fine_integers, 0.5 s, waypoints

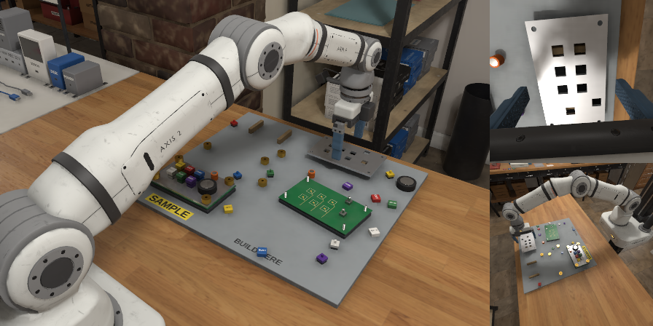R 796 -43 915, 0 0 -100, 100 6 0, 109. Base. Camera -94 -450 1508, 64 52 -57, 63 -78 0
79554,-4320,91503,21505,22844,-33,10915,0,0,0

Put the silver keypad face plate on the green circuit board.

79575,-4378,89140,21506,22843,-30,10915,8,0,-1
